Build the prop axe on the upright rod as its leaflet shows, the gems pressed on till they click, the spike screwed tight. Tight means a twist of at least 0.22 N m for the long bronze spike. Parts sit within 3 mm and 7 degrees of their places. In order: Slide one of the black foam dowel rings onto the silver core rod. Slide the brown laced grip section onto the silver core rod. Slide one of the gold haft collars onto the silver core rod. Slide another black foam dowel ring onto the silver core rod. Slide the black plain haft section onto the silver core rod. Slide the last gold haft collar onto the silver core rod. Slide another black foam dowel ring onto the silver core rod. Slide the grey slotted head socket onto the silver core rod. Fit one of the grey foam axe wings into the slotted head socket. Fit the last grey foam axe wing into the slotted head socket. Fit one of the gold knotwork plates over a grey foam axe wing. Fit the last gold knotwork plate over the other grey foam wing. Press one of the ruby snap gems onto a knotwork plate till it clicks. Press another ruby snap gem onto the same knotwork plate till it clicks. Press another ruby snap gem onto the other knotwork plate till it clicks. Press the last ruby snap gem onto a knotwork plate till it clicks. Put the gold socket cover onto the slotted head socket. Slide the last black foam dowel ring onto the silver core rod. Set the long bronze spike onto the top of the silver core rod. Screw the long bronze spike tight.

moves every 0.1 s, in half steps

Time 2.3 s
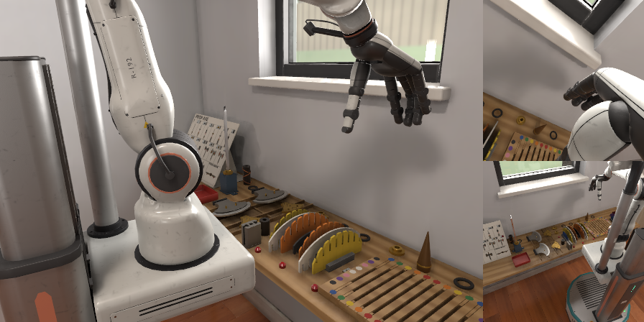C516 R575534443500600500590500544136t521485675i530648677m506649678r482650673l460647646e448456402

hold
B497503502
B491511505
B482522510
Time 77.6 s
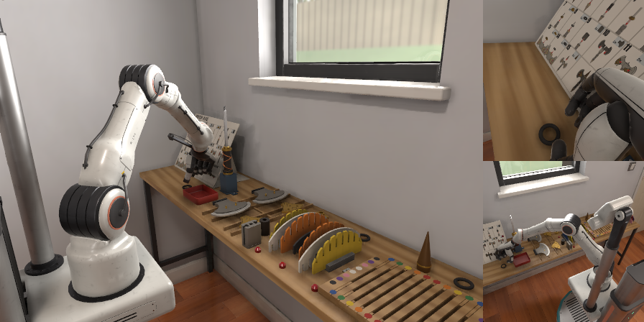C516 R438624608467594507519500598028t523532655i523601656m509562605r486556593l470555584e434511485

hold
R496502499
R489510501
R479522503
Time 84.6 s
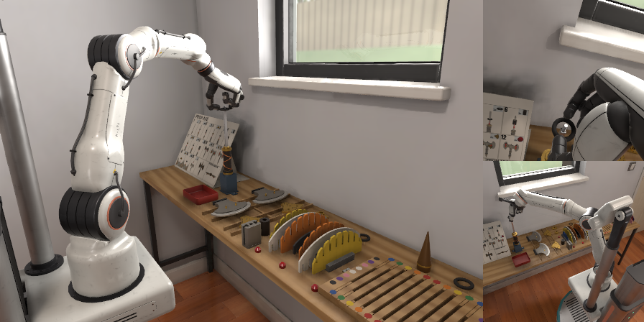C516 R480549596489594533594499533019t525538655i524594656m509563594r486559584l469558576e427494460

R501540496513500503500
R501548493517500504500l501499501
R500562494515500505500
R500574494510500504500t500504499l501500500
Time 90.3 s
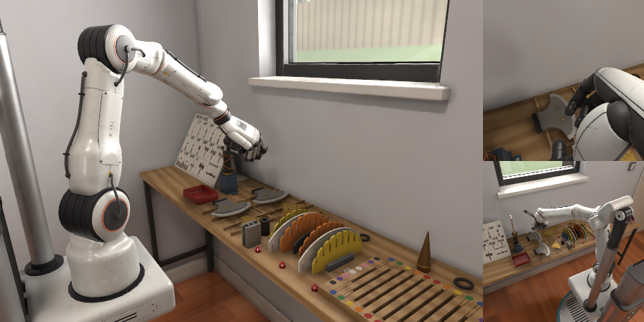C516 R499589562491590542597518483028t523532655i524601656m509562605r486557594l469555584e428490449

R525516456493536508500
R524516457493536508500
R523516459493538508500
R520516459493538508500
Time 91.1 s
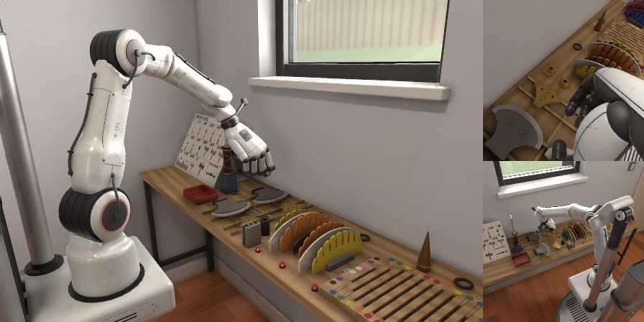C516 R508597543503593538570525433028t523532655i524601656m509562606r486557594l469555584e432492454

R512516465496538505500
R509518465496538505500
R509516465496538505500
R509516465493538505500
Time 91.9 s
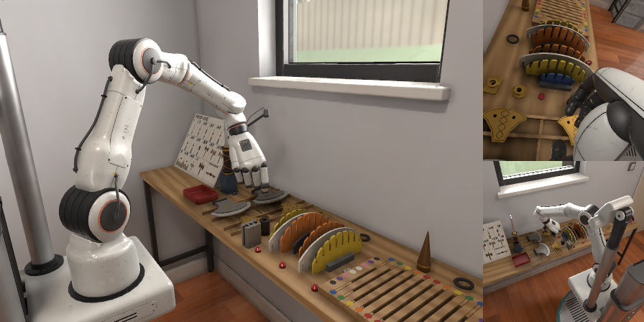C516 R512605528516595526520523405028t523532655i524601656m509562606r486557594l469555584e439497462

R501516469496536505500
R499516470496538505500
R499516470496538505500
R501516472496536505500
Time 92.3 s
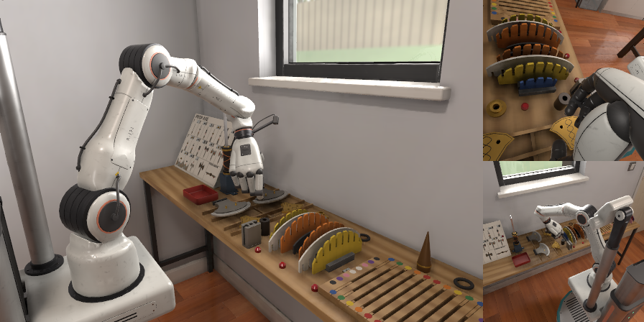C516 R512609522519596519491521403028t523532655i524601656m509562606r486557594l469555584e444500465

R499514473496536505500
R498514472496536505500
R498512472496536505500
R497512473495536506500
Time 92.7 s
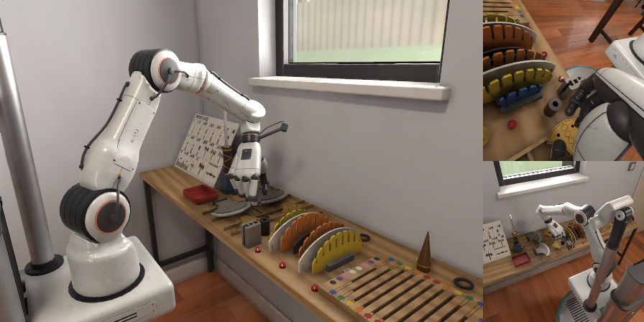C516 R512612516520597511467517407028t523532655i524601656m509562606r486557594l469555584e448503467

R497510476496536507500
R498510477498536506500
R498508477498536506500
R500508479496536507500
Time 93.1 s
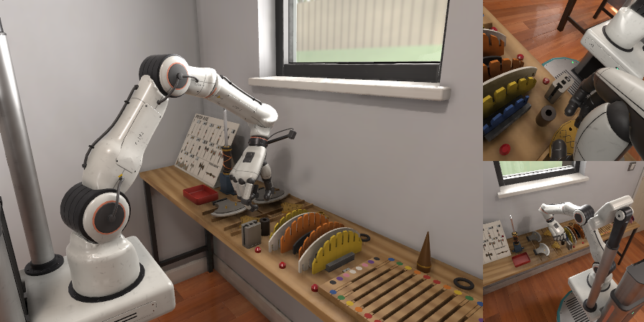C516 R511615510517599502438512422028t523532655i524601656m509562606r486557594l469555584e454506468

R500506482496536507500
R502506483496536507500
R502504483496536507500
R503504484496536507500
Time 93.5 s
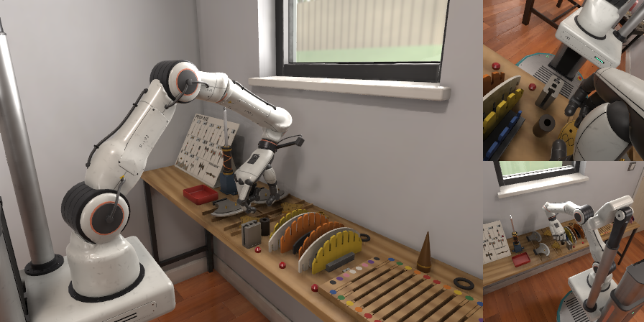C516 R511616506511599494419506442028t523532655i524601656m509562606r486557594l469555584e460510468

R505502488498536506500
R505502488498530506500
R504500490500524506500
R502500491499518504500
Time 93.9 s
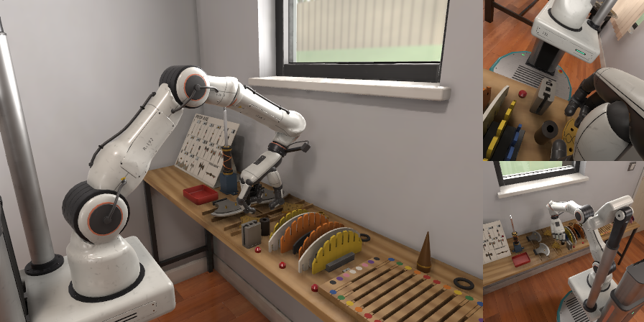C516 R512617504505599490408501461028t523532655i524601656m509562606r486557594l469555584e465512466

R501498496500510503500
hold
hold
hold
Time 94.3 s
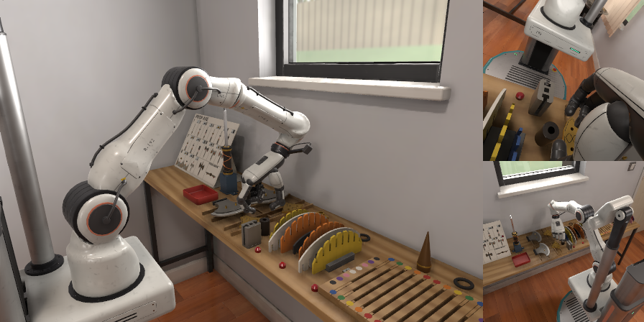C516 R512617504503599490405499467028t523532655i524601656m509562606r486557594l469555584e466513466

R500504494
R501512490
R503524487
R503534484
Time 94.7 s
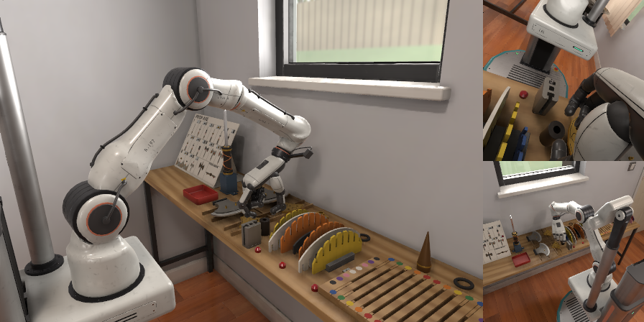C516 R513621502503599490406499467028t523532655i524601656m509562606r486557594l469555584e467514466

R503534487
R501528493
R500520497
R498514499
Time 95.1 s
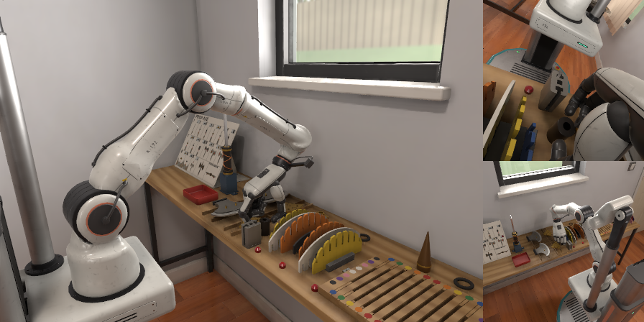C516 R513627501503599490406499467028t523532655i524601656m509562606r486557594l469555584e469516466

hold
R500500497
hold
Rt501507500i501495500
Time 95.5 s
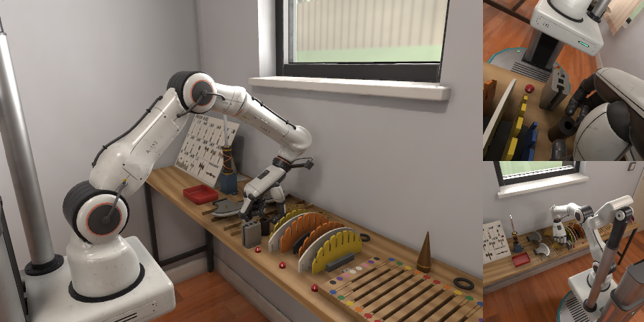C516 R513627501503599490406500467027t523533655i524600656m509562606r486557594l469555584e469516466

hold
Ri500495500
Rt500502500i500495500
Ri500495500
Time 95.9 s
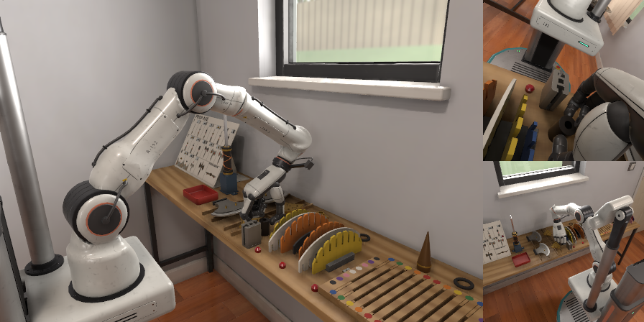C516 R513627501503599490406500467017t524540655i524593657m509562605r486557594l469555584e469516466

Rt500502500i501495500
Rt500498500i500499500
Rt500501499i500498499m500500499r500500499
Rt501504498i501495498m500500495r500500496l501501497
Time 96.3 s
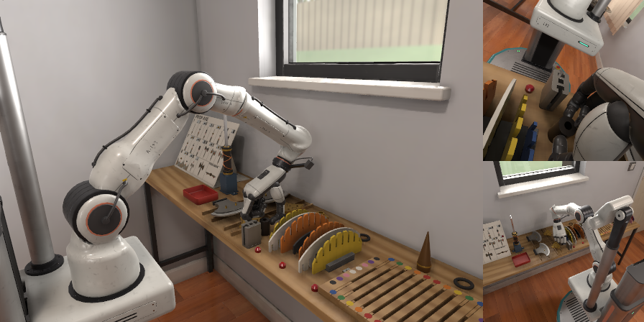C516 R513627501503599490406500467016t524539654i524591656m509562605r486557593l470555584e469516466

Rt501507498i501494497l501501496
Rm500500495r500500496
Rt501508498i501493498m500500495r500500496l501501496
Rr500500496
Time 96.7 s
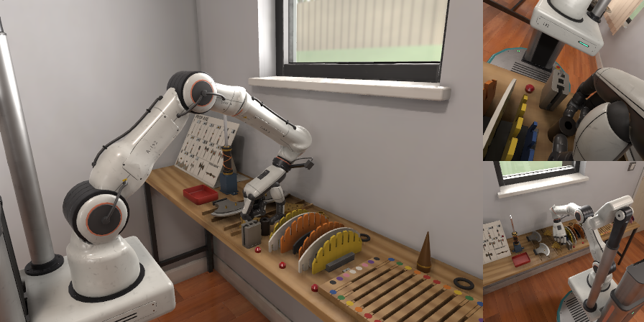C516 R513627501503599490406500467014t525541654i525590656m509562597r486557587l470557579e469516466

Rm500500496r499501496l501501497
R498494499t500507498m500500496r499501496l500501497
R498488499
R498478499m500500496r500501496l500501497
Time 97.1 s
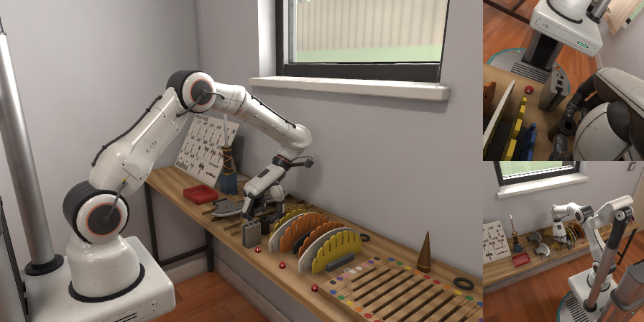C516 R513626501503599490406499467014t524541654i525590657m509562593r486558583l470558575e468515466

R498468499
R498466499m500501497r500502498l500501498
R500472497
R501484498m500502499r499502499
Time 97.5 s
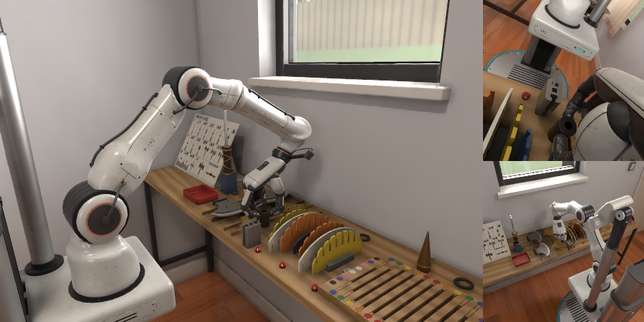C516 R513620501503599490406500467014t524541654i525590657m509563589r486560580l469559573e467513465

hold
hold
hold
hold
R498496499500498500500
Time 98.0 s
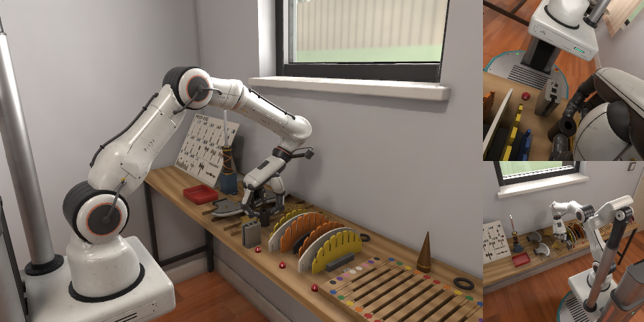C516 R513620501503599490406499467015t524541654i525590657m509564589r485561580l469559573e467513465

R498494499501494498500
R499490502504486498500
R499488504505478497500
R499486504507472495500
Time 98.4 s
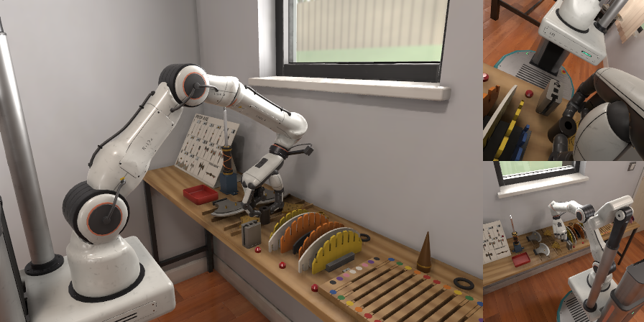C516 R513618502506600494411503455015t524541654i525590657m509564589r485561580l469559573e465511465

R498484506507466495500
R501480508508464497500
R499480510508466497500
R501478511507464495500
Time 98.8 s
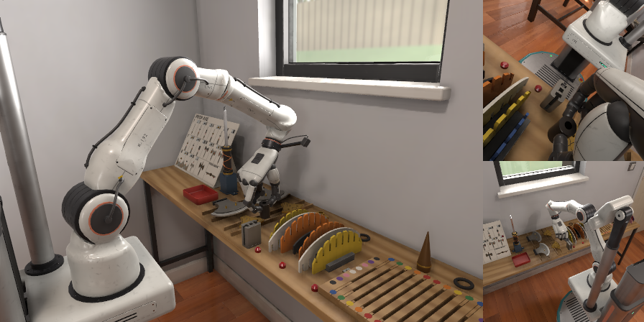C516 R514614504509600503426509433015t524541654i525590657m509564589r485561580l469559573e459507464

R501478514507464495500
R500478518508466497500
R501476520508464497500
R500474521505464497500
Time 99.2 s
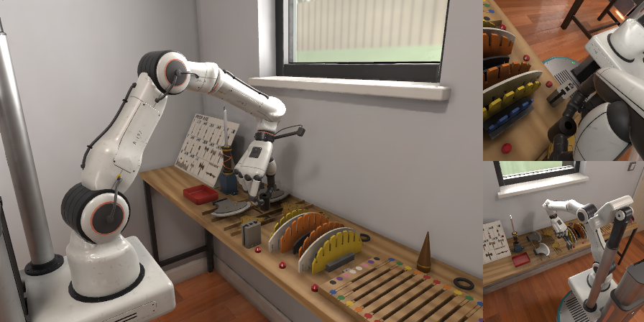C516 R514610509510599511445515418015t524541654i525590657m509564589r485561580l469559573e454503463

R500474521505466497500
R502476525505464497500
R501474527507464495500
R498472530507464495500
